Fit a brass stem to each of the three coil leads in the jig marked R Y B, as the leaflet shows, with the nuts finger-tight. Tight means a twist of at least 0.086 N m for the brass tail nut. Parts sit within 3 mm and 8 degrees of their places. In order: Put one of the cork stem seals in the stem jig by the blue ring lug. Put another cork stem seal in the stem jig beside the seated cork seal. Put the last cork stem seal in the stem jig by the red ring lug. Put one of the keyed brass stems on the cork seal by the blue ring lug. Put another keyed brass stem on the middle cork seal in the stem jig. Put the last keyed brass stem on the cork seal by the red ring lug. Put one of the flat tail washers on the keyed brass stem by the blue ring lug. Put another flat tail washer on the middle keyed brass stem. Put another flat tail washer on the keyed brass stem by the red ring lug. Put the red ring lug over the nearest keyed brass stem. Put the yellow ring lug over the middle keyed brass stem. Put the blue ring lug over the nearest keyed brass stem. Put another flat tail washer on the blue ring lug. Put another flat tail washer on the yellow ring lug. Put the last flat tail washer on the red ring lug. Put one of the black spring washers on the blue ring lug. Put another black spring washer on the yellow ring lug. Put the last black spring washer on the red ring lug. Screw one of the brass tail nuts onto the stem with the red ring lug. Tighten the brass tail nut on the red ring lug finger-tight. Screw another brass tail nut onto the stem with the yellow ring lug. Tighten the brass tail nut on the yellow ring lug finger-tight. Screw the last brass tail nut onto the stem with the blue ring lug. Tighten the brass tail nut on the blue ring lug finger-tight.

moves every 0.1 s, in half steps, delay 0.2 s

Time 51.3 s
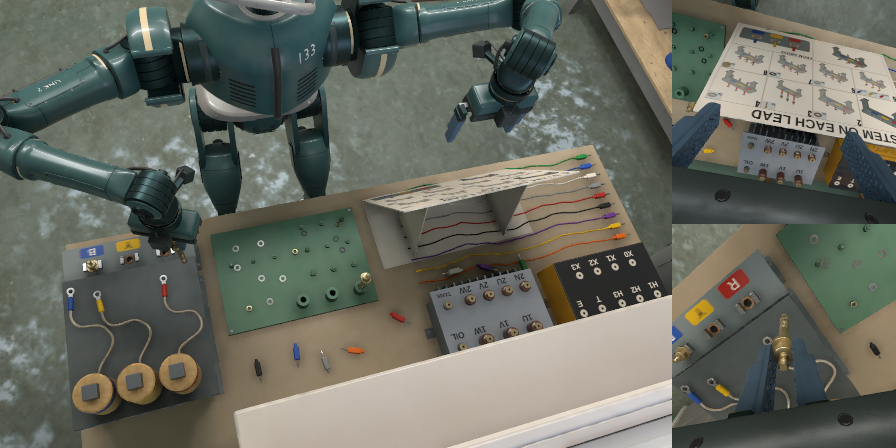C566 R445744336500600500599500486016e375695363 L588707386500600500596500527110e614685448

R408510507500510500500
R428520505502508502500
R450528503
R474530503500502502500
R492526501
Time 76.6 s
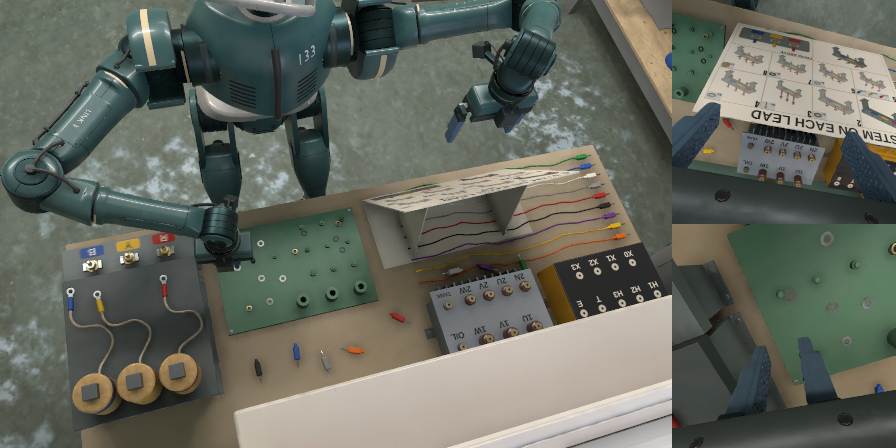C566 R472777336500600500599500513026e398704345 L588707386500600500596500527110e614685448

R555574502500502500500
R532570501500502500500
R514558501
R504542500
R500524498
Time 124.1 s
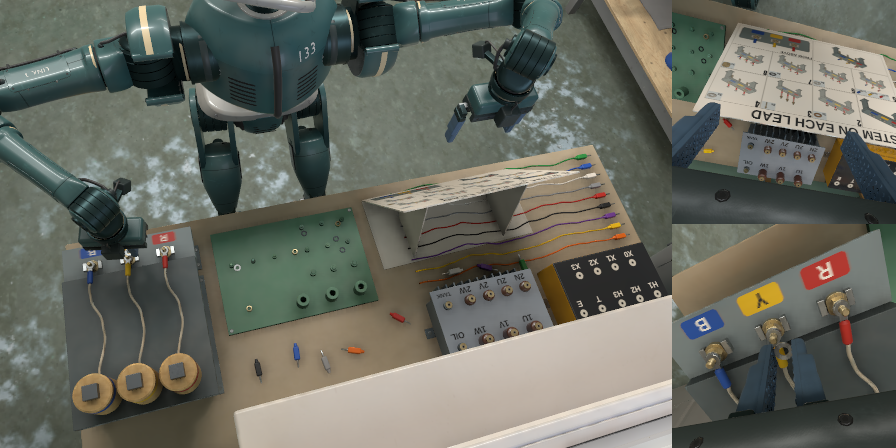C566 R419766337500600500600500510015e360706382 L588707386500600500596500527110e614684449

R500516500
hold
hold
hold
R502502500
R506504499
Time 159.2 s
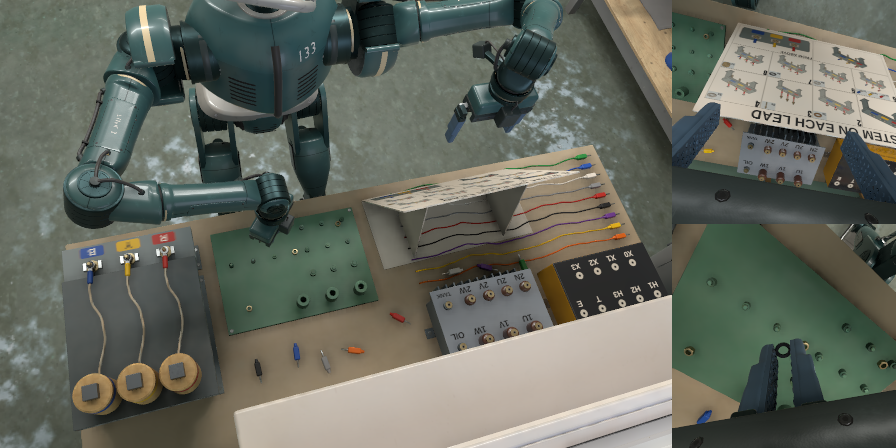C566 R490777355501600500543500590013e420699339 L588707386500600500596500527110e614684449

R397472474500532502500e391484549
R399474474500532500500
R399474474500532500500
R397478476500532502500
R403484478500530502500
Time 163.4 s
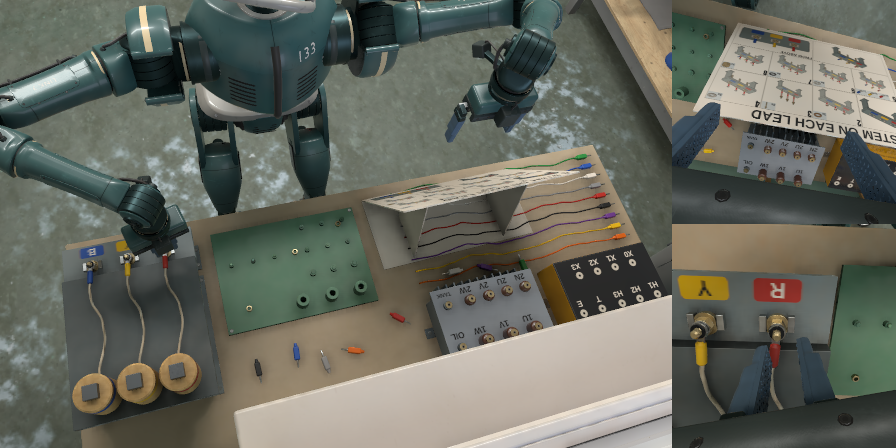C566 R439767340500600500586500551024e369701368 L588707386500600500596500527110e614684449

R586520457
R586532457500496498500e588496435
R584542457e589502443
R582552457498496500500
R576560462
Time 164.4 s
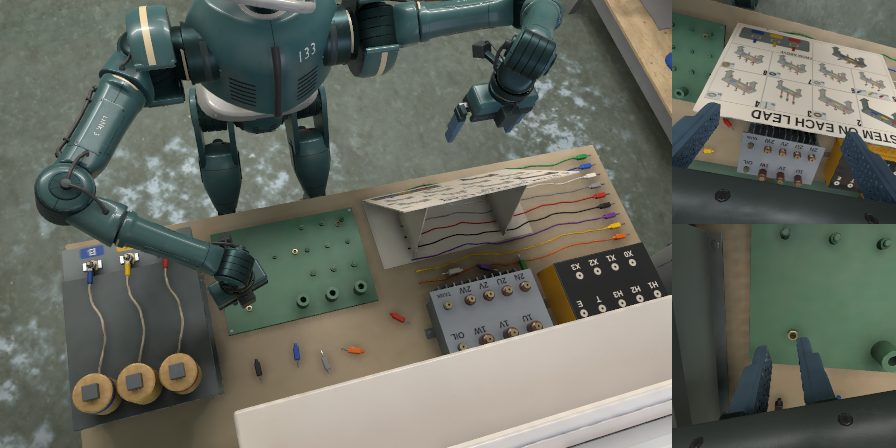C566 R478787320500600501583500556024e410704341 L588707386500600500596500527110e614684449

R504544496
R500528498
hold
hold
hold
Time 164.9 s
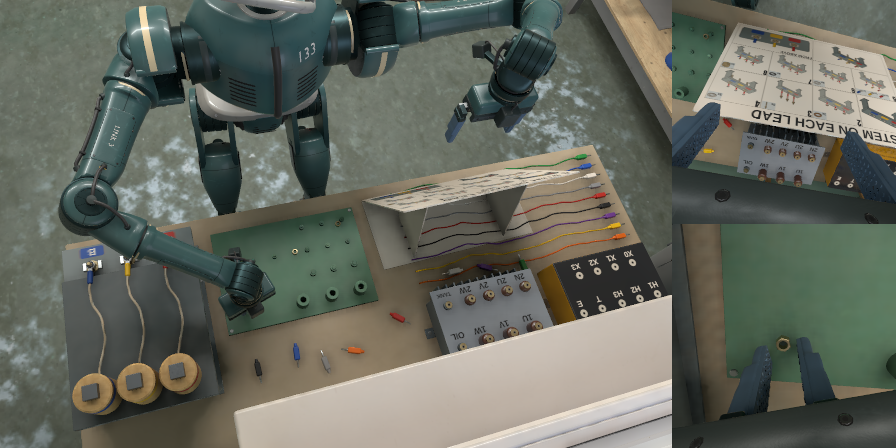C566 R481799319500600500583500556024e417713339 L588707386500600500596500527110e614684449

R498506500
R498514500500502500500
R498516500500504500500
R500512500
R500508500
R500506500
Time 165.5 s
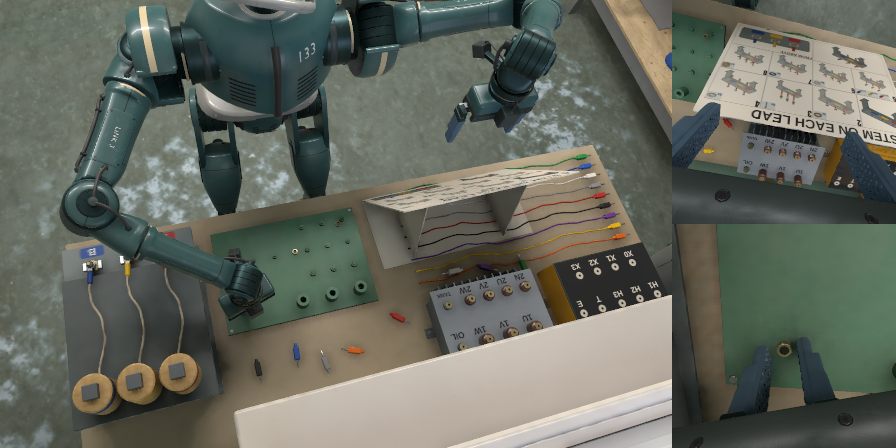C566 R481802319500600500583500555024e417714339 L588707386500600500596500527110e614684449

hold
hold
R500500500500500500484
hold
hold
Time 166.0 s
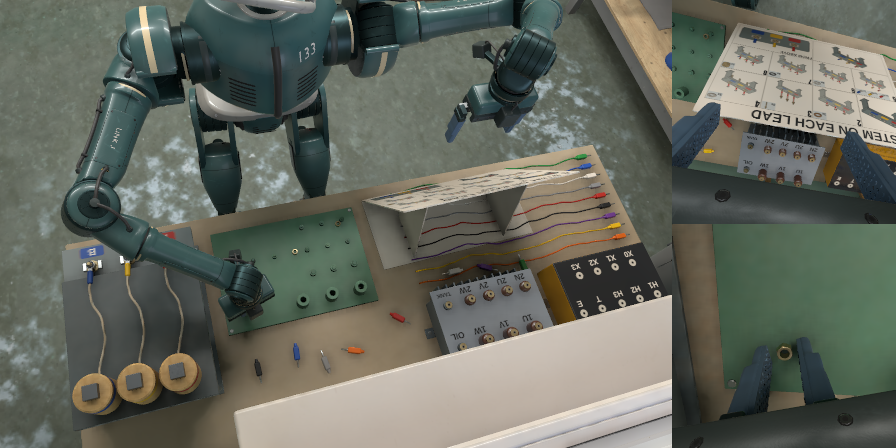C566 R481803319500600500584500555024e417715339 L588707386500600500596500527110e614684449

hold
R500498500
R500484500500500500495
R498466502
R490444505500498500500e480462502
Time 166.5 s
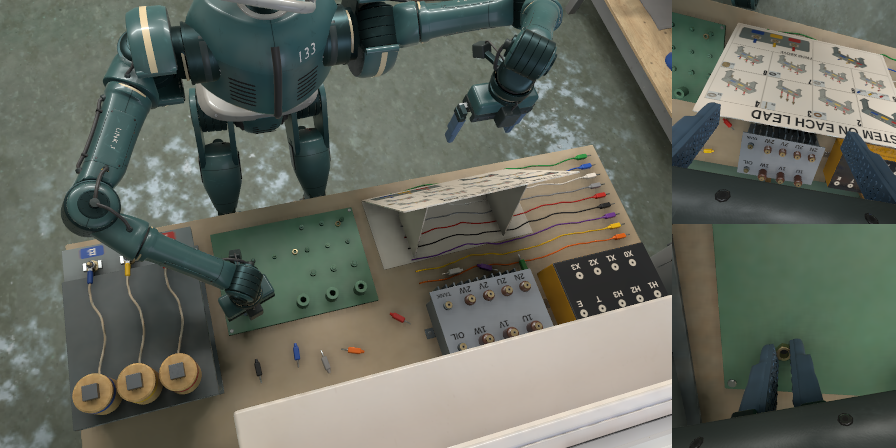C566 R481802319500600500584500555013e417714339 L588707386500600500596500527110e614684449

R479428510502496502500
R462422518502492502500
R448424525502490502500
R437428531504488502500
R431436535504486504500
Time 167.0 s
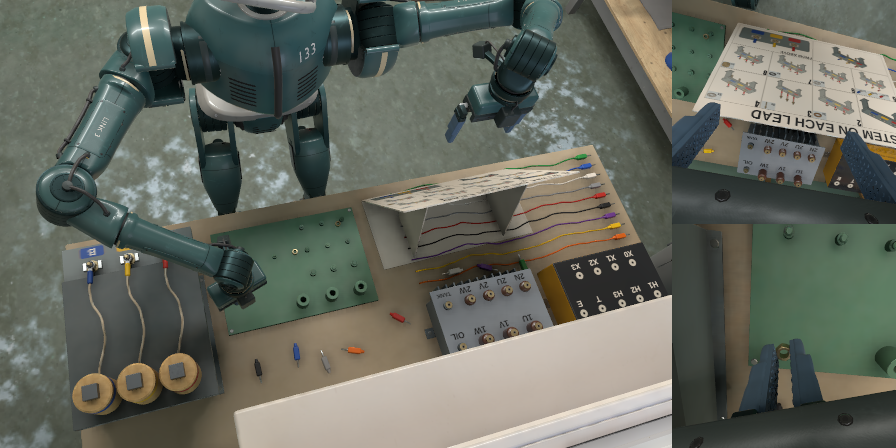C566 R475786322500600501581500558012e410706341 L588707386500600500596500527110e614684449

R425442538504484504500
R422450540506484501500
R416456541506484501500
R416462543506484503500e425492556
R420472540506484503500e434494557
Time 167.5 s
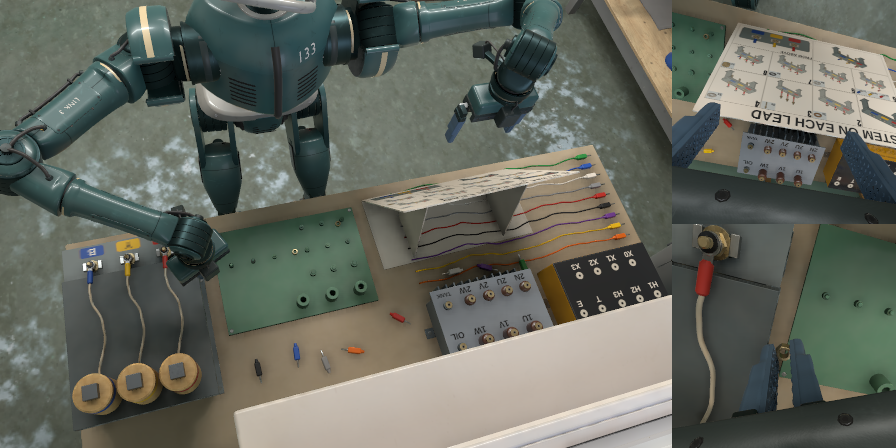C566 R456770331499600504573498568012e390698350 L588707386500600500596500527110e614684449

R427484538504484502500
R441500530504488502500
R456514521504492502500
R477522510502496502500
R492522503
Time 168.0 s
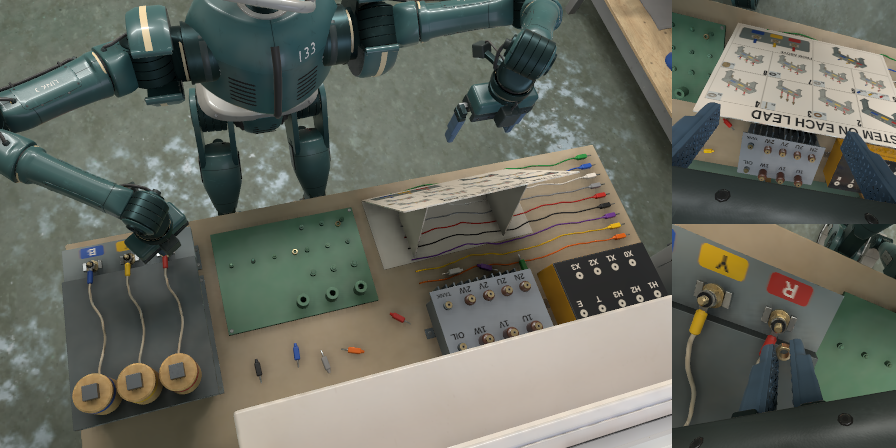C566 R438765341497600508564496577012e372699365 L588707386500600500596500527110e614684449

R500514500
hold
hold
hold
R500504502
R502506502
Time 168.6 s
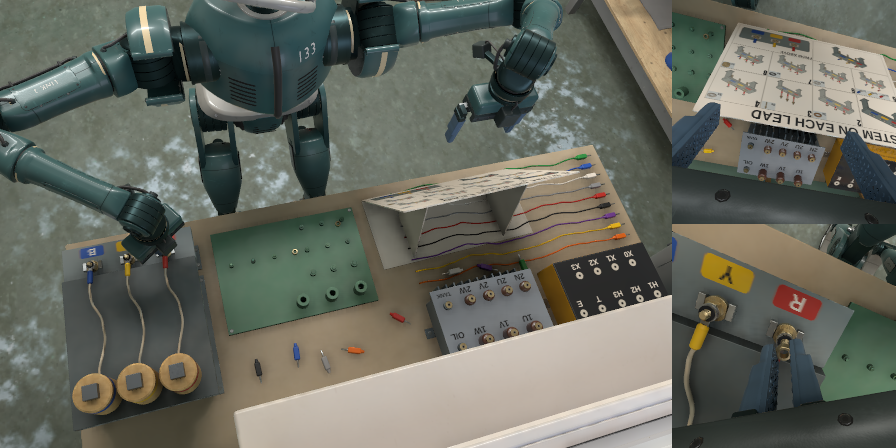C566 R436769342496600508563496578012e370701367 L588707386500600500596500527110e614684449

R500508502
R500508500
R500506500
R500504500500506500500
R500504500498544504500
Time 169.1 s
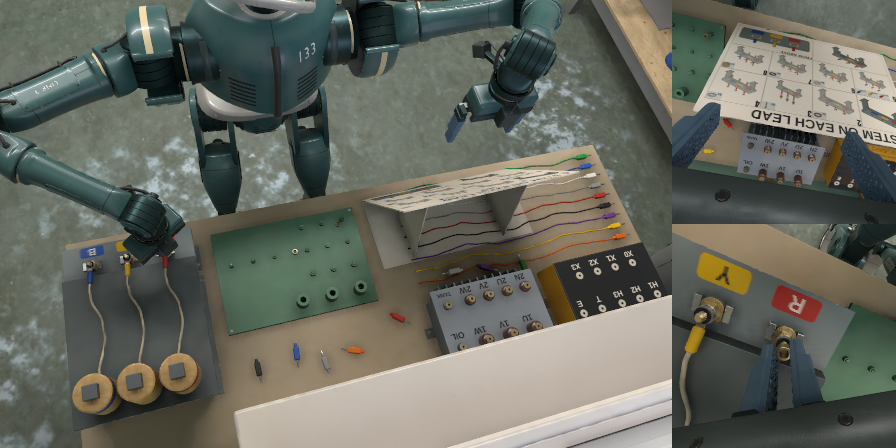C566 R436771342496600508563496578012e370701366 L588707386500600500596500527110e614684449

R500504500497586506500
R500504500495608509500e502494500
R500504500495612509500
R500504500497612508500
R500504500497612508500
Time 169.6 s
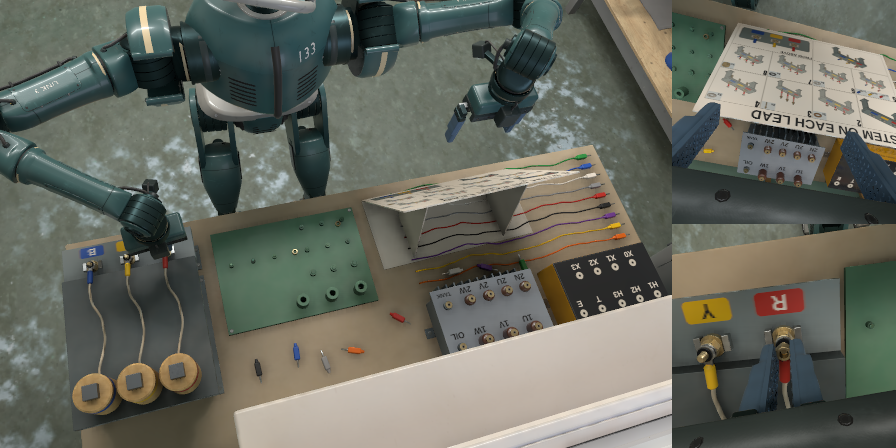C566 R436771342496600508596502527012e371701366 L588707386500600500596500527110e614684449

R500504500497612508500
R500504500495612511500e502496498
R500504500495612511500
R500504500497612508500
R500504500497612508500
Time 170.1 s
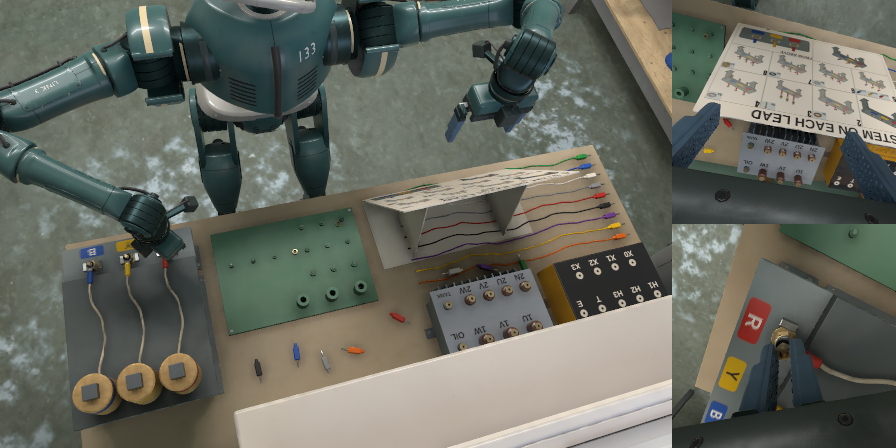C566 R436771342496600508574508433012e371701366 L588707386500600500596500527110e614684449

R500504500495612509500e502494500
R500504500495612511500
R500504500497612510500
R500504500497612508500
R500504500495612509500
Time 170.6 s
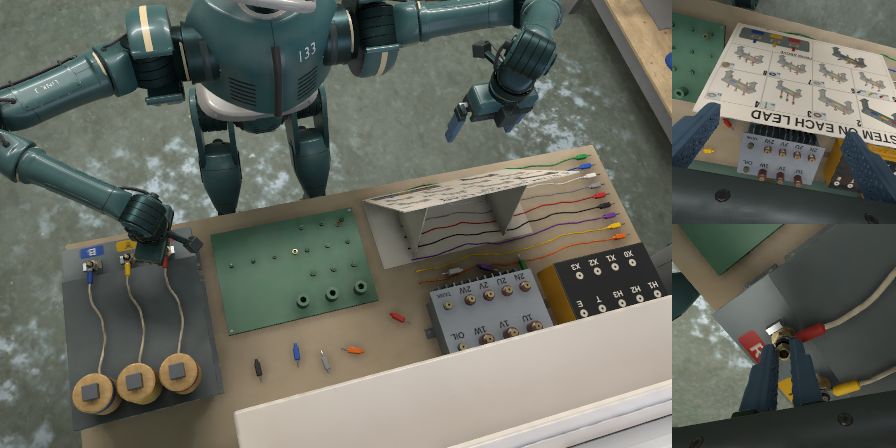C566 R436771342496600508481507402012e371700366 L588707386500600500596500527110e614684449

R500504500495612511500e498498500
R500504500497612510500
R500504500497612510500
R500504500495612509500e502496500
R500504500495612509500
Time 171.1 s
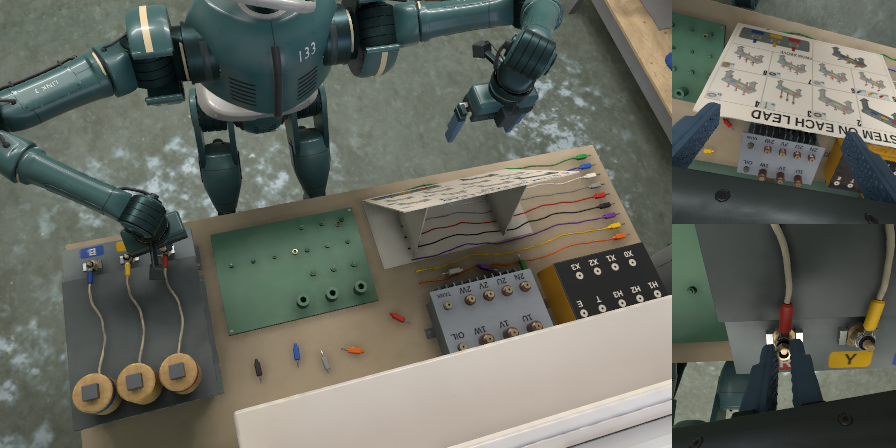C566 R436771342496600508406499465012e371700366 L588707386500600500596500527110e614684449

R500504500497612510500
R500504500497612510500
R500504500495612511500
R500504500495612509500e502494500
R500504500497612508500
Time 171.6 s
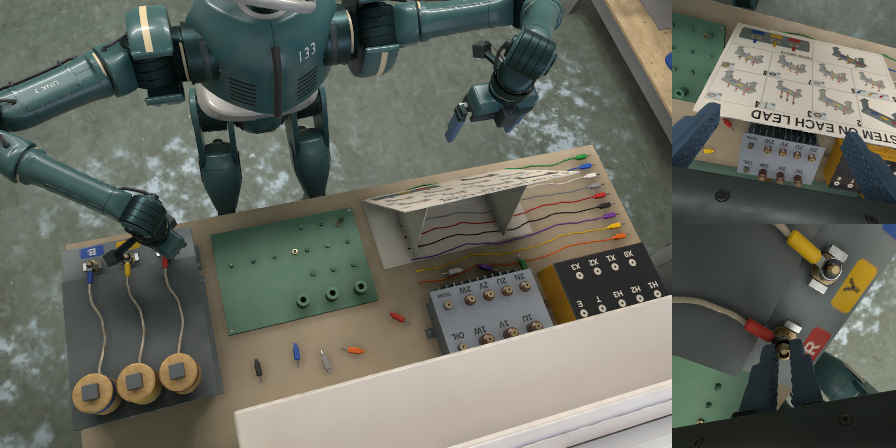C566 R436771342496600508421492561012e371700366 L588707386500600500596500527110e614684449

R500504500497612508500
R500504500497604508510
R500504500499566506500
R500504500500526502500
hold
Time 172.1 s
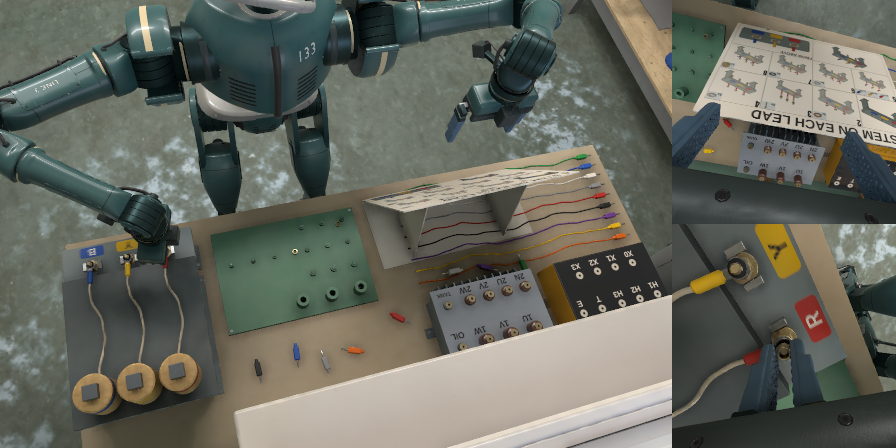C566 R436771342496600508505492600018e371700366 L588707386500600500596500527110e614684449

R500498500500494500500
R500498500502456496500
R500500500503414492500e502494500
R500500500503394492500
R500500500503392492500
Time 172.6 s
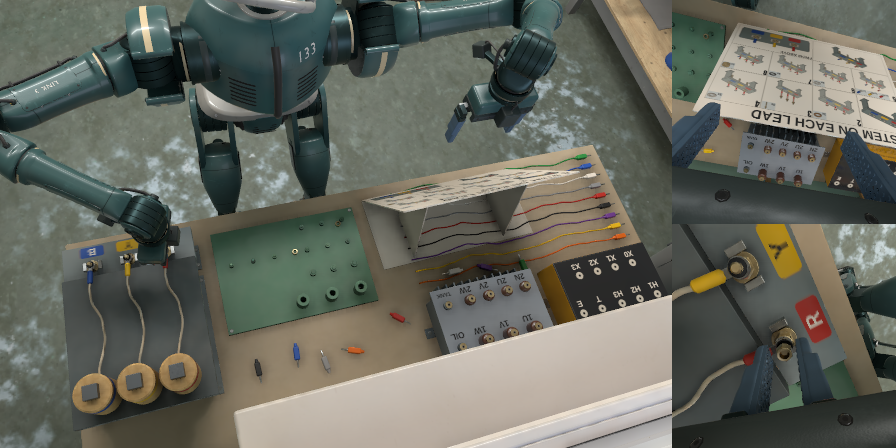C566 R436771342496600508489491599022e371700366 L588707386500600500596500527110e614684449

R500500500505390491500
R500500500505390489500
R500500500503390490500e498500502
R500502500503392490500
R500500500503392492500
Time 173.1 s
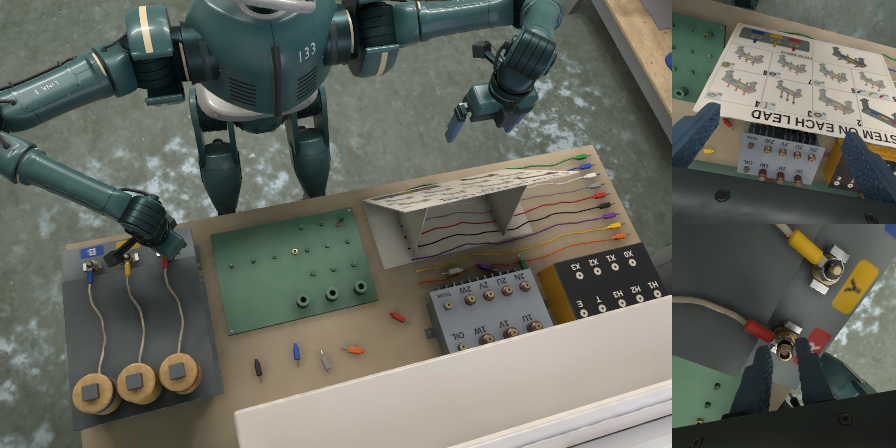C566 R436771342496600508410493543022e371700366 L588707386500600500596500527110e614684449

R500500500505392491500e498500500
R500500500505390491500
R500500500505390489500
R500500500505390489500e502498500
R500500500503392490500
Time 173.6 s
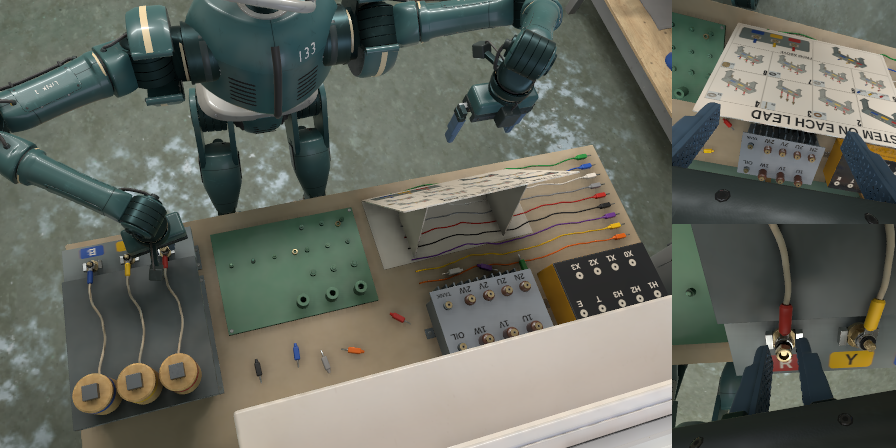C566 R436771342496600508415501447022e371700366 L588707386500600500596500527110e614684449

R500500500503390490500
R500500500503390492500
R500500500505390491500e502496498
R500500500505392491500
R500500500505392489500
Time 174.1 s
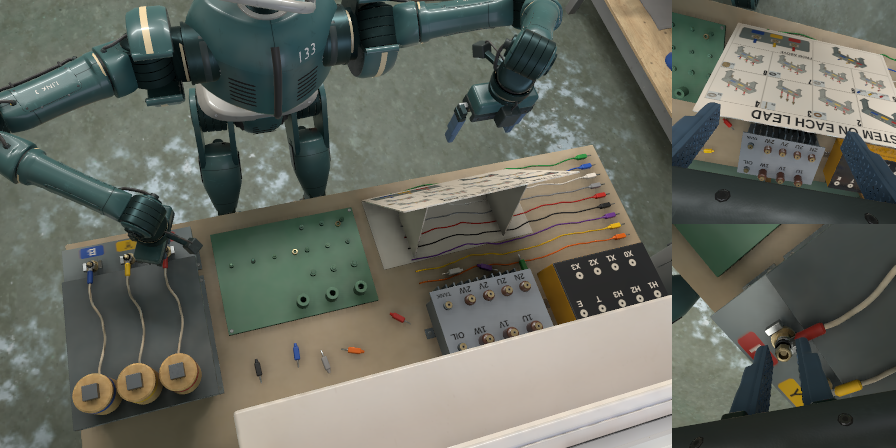C566 R436771342496600508499508400022e371701366 L588707386500600500596500527110e614684448

R500500500505390489500
R500500500503390490500e502498500
R500500500503390492500
R500500500503390492500
R500500500505390491500
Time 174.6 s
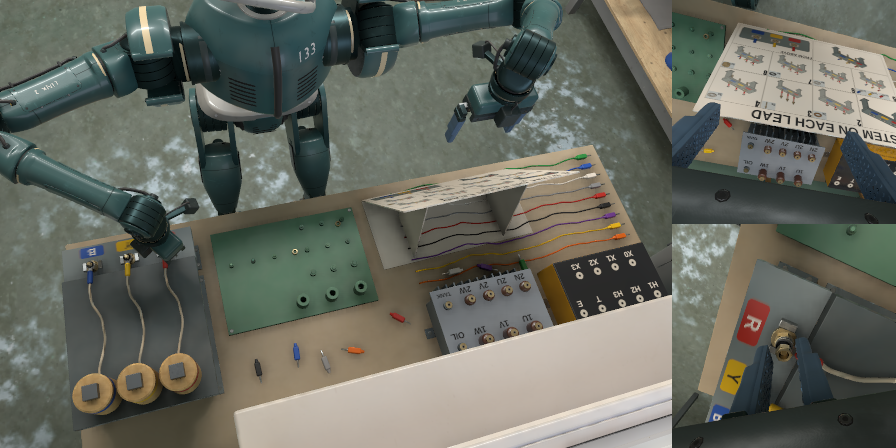C566 R436771342496600508584507446022e370701366 L588707386500600500596500527110e614684449

R500500500505392489500e502498500
R500500500505400491500
R500500500501436494500
R500500500500476498500
R500500500500496500500
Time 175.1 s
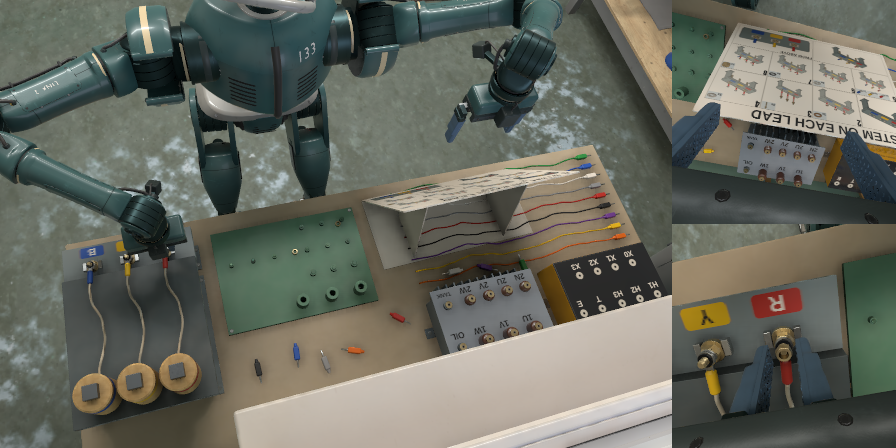C566 R436771342496600508592500539022e370701366 L588707386500600500596500527110e614684449

R500500500500500500486
hold
hold
hold
hold
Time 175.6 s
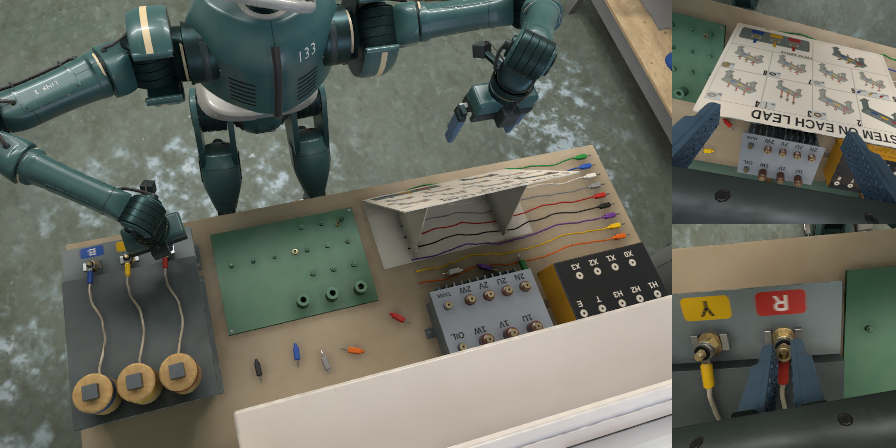C566 R436771342496600508591500541013e370701366 L588707386500600500596500527110e614684449

hold
R500500500500500500495
R500500500500524502500
R500500500499566506500
R500500500497598508500
R500500500495608511500e502494498
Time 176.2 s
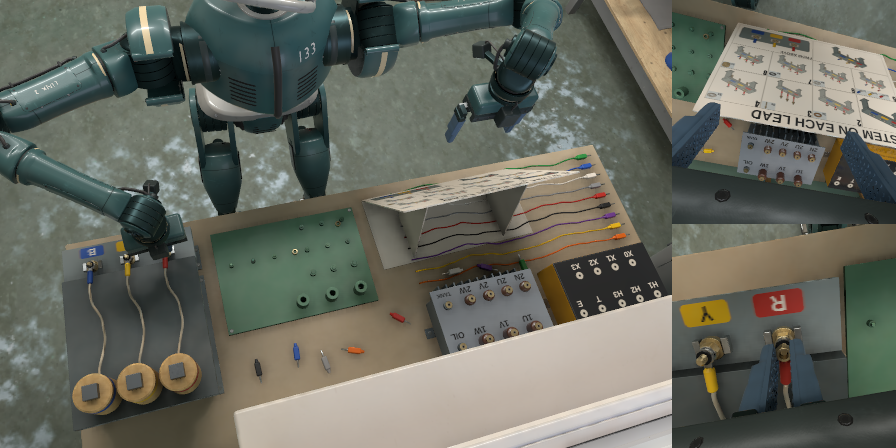C566 R436771342496600508596501529012e370701366 L588707386500600500596500527110e614684449

R500500500495608511500
R500500500497610508500
R500500500497608508500
R500500500495608509500e498496502
R500500500495608511500
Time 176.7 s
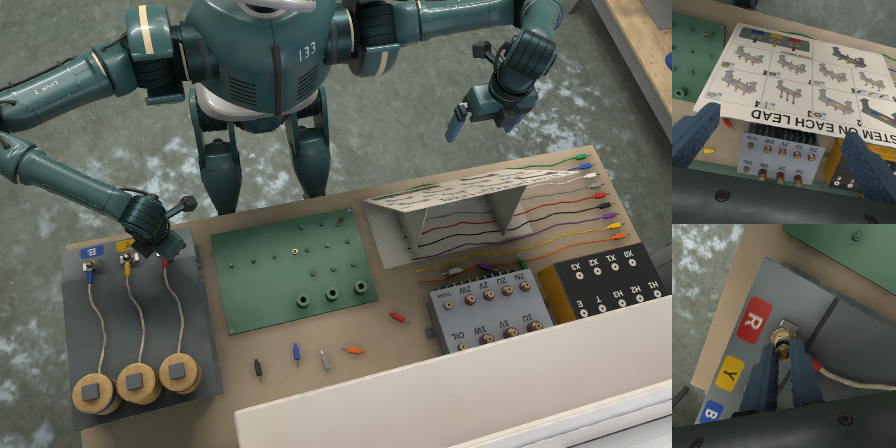C566 R436771342496600508576508436012e371701366 L588707386500600500596500527110e614684449

R500500500497610510500
R500500500497610508500
R500500500495608509500e498496502
R500500500495610511500
R500500500497610510500
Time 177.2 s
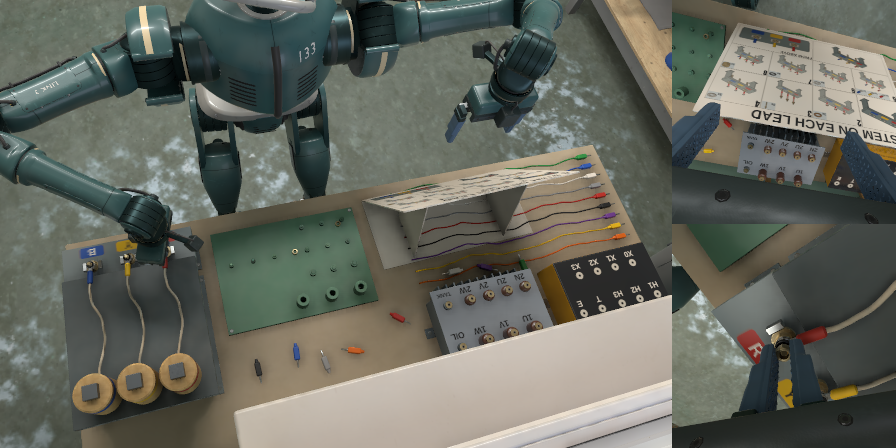C566 R436772342496600508487508401012e371701366 L588707386500600500596500527110e614684449

R500500500497610508500
R500500500495610509500e498494502
R500500500495608511500
R500500500497610510500
R500500500497610508500
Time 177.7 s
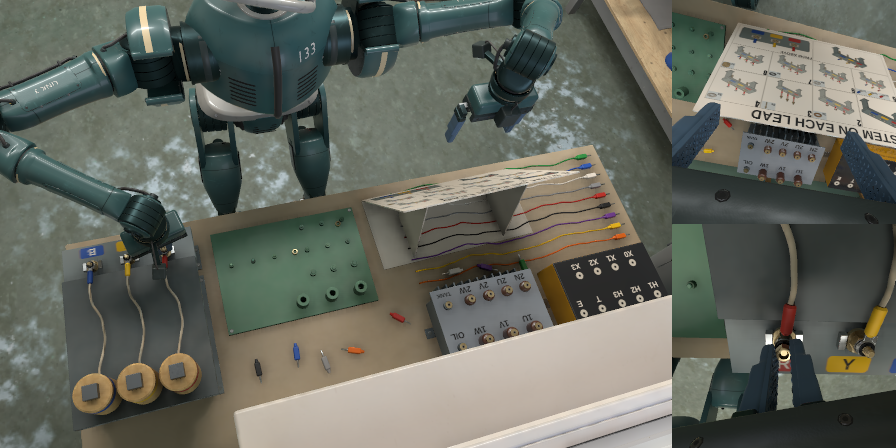C566 R436772342496600508409500458012e370701366 L588707386500600500596500527110e614684449

R500500500497610508500e502496500
R500500500497608510500
R500500500497610510500
R500500500495610511500
R500500500495610511500
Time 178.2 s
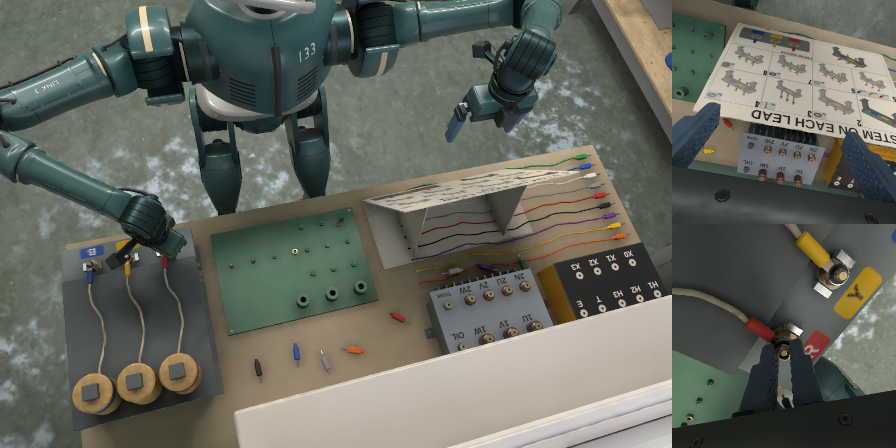C566 R436772342496600508416492554012e371700366 L588707386500600500596500527110e614684448

R500500500497608508500e502492500
R500500500497608508500
R500500500497586508510
R500500500498542504500
hold
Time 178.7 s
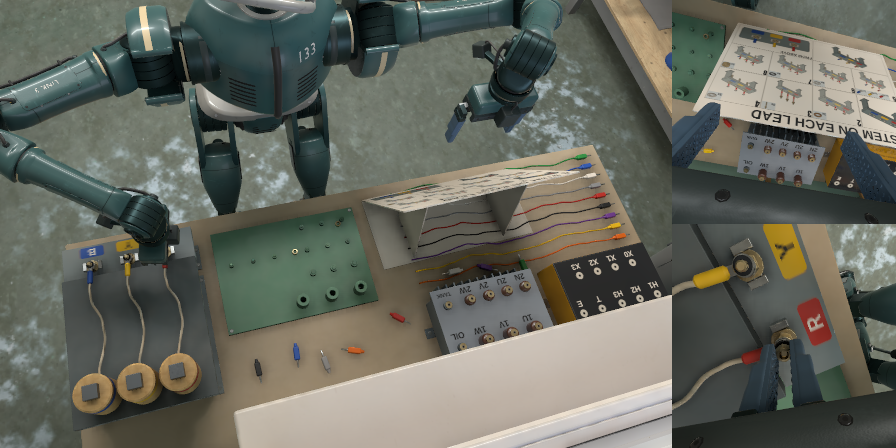C566 R436772342496600508500492600012e371699366 L588707386500600500596500527110e614684448

hold
R500500500502476498500
R500500500503434494500
R500500500503402492500
R500500500503392492500e498500500
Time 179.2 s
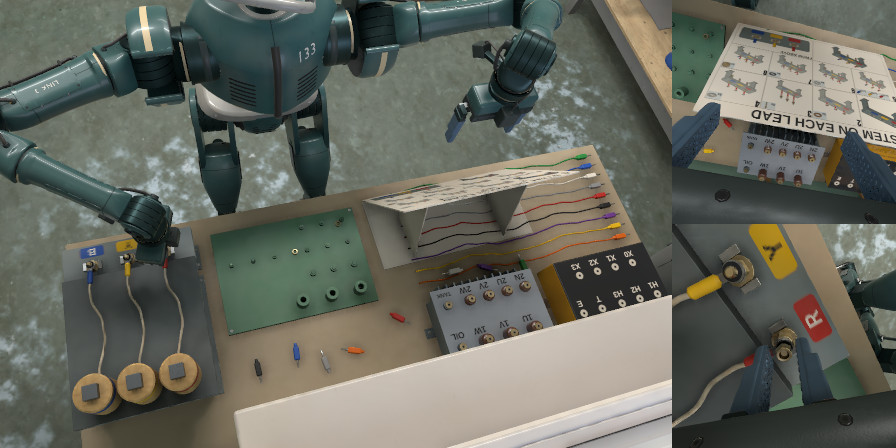C566 R436772342496600508497492600022e371700366 L588707386500600500596500527110e614684448

R500500500503392492500
R502500500505392491500
R500500500505390489500e502498500
R500500500505390489500
R500500500503390490500
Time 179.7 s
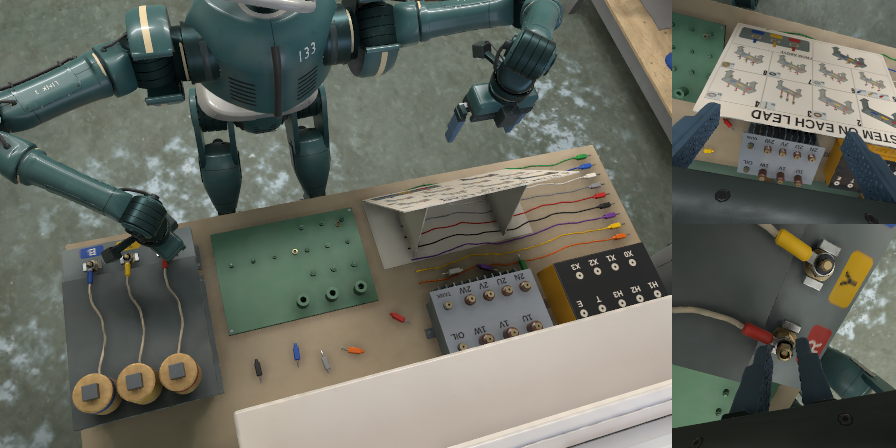C566 R436772342496600508415492553022e371701366 L588707386500600500596500527110e614684449

R500500500503392492500
R500500500503392492500e500498500
R500500500505392489500
R500500500505390489500
R500500500505390491500e502500498
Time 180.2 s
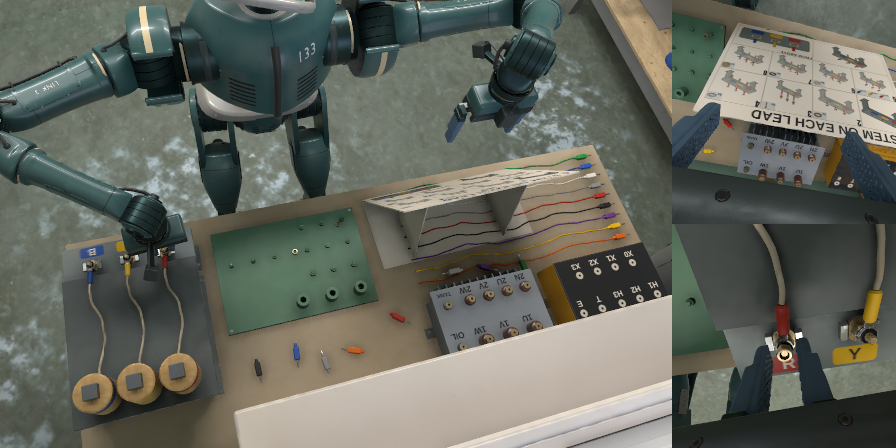C566 R436772342496600508415501448022e371700366 L588707386500600500596500527110e614684448

R500500502503392492500
R500500500503390490500
R500500500505390489500e500498500
R500500500505390491500
R500500500503392492500
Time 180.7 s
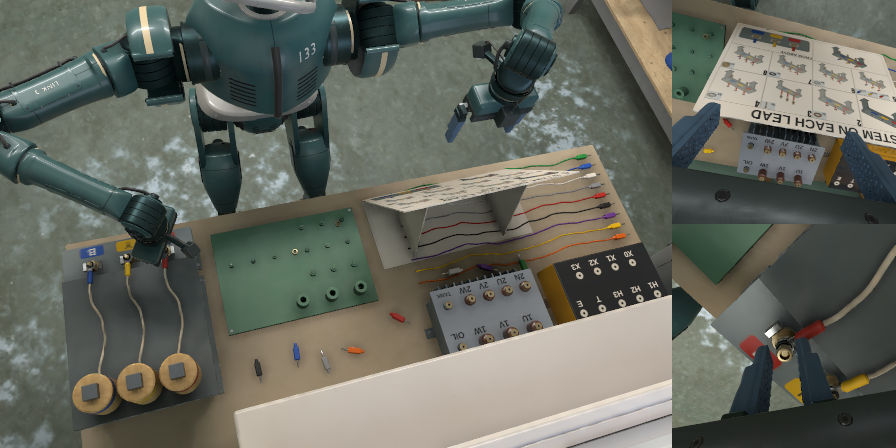C566 R436772342496600508489507401022e371701366 L588707386500600500596500527110e614684448

R500502500505392489500
R500500500505390489500e502498500
R500500500505392491500
R500500500503392492500
R500500500503390490500
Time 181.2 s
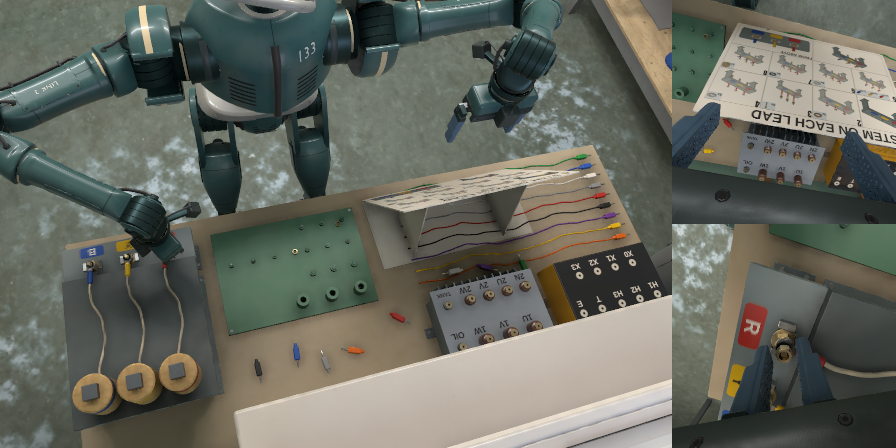C566 R436772342496600508578508438022e371701366 L588707386500600500596500527110e614684449

R500500500505392489500e502496500
R500500500505390491500
R500500498503414494500
R500500500502458496500
hold
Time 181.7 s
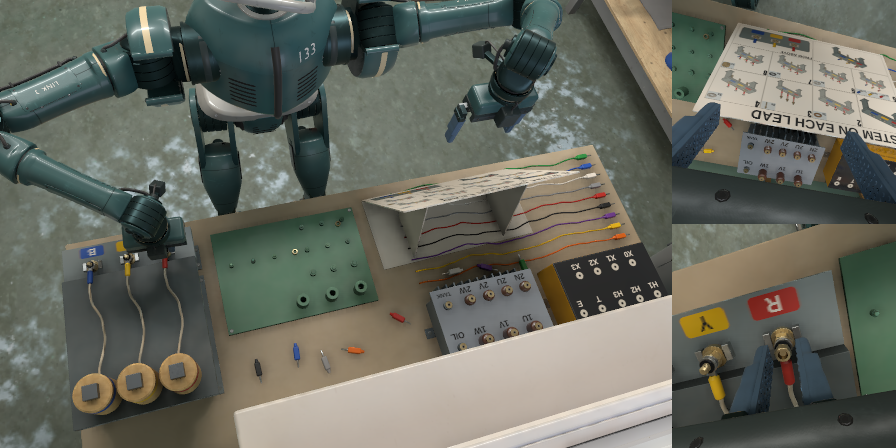C566 R436772342496600508593501536022e371701366 L588707386500600500596500527110e614684448

R500500500500498500500
R500500500500500500486
hold
hold
hold
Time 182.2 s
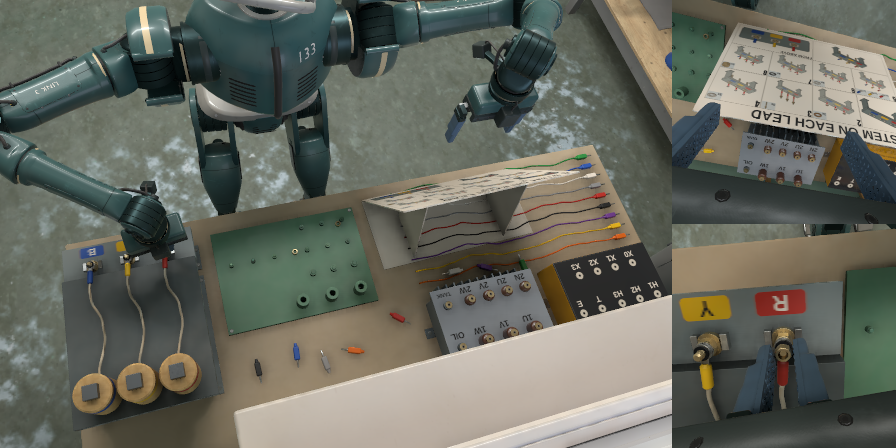C566 R436772342496600508591500541014e371701366 L588707386500600500596500527110e614684448

hold
R500500500500500500495
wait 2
R500500500498544504500
R500500500497590508500
R500500500495608511500e502498498
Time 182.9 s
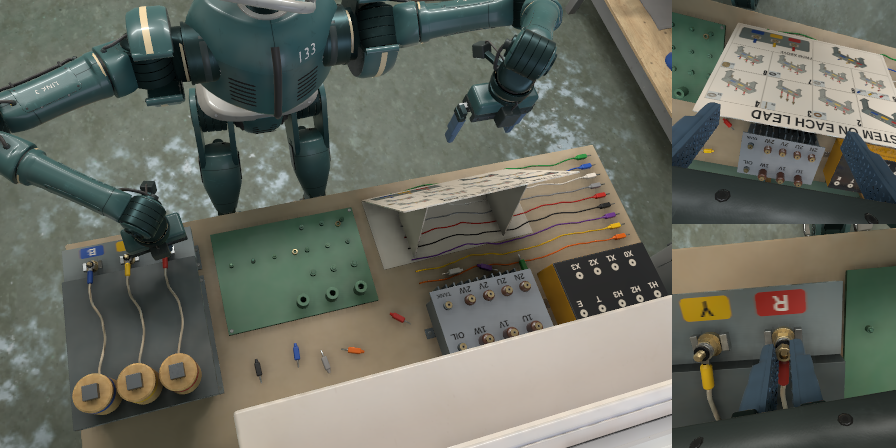C566 R436772342496600508593500538012e371701366 L588707386500600500596500527110e614684448

R500500500495608509500
R500500500497608508500
R500500500497608508500e502494500
R500500500497610510500
R500500500495610511500
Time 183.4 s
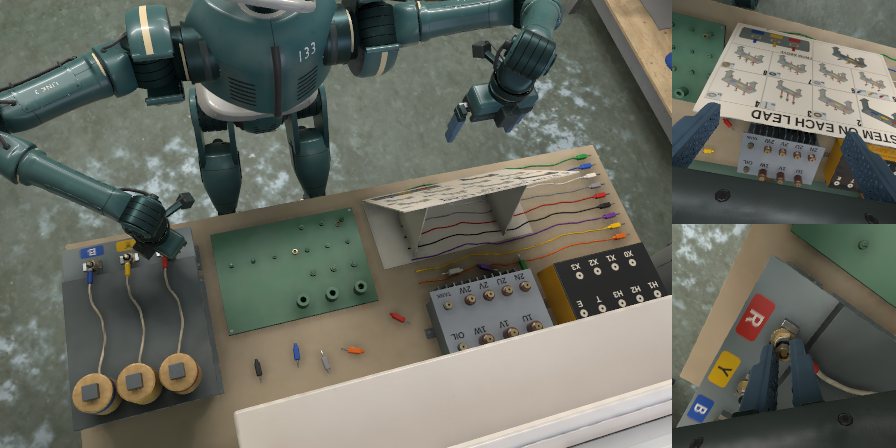C566 R436772342496600508583508444012e370702366 L588707386500600500596500527110e614684449

R500500500495610509500
R500500500495610509500
R500500500497610508500e500496500
R500500500497610508500
R502500500497608510500
